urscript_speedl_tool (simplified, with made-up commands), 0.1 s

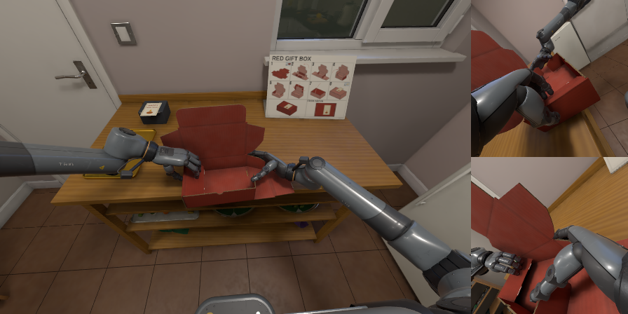R 47 490 410, -97 11 -22, -21 11 97, 96, tips 19 -19 119, 30 111 121, 6 112 122, -19 115 117. L -165 494 371, 25 97 3, -96 25 -14, 40, tips 17 -18 124, 26 -75 124, 6 -75 125, -15 -74 121. Base. Head -4 47. Camera 1405, 0 73 68, 100 0 0

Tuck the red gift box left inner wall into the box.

right: speedl(in_tool([0.000, 0.000, 0.000, 0.00, 0.00, 0.00]), a=5)
right: rq_move(0)
right: set_thumb([0.000, 0.000, 0.000])
right: set_index([0.000, 0.000, 0.000])
right: set_middle([0.000, 0.000, 0.000])
right: set_ring([0.000, 0.000, 0.000])
left: speedl(in_tool([-0.001, 0.004, 0.013, -0.21, 0.00, 0.00]), a=5)
left: rq_move(172)
left: set_thumb([0.000, 0.000, 0.000])
left: set_index([0.000, 0.000, 0.000])
left: set_middle([0.000, 0.000, 0.000])
left: set_ring([0.000, 0.000, 0.000])
set_base([0.000, 0.000, 0.00])
set_head([0.00, 0.00])
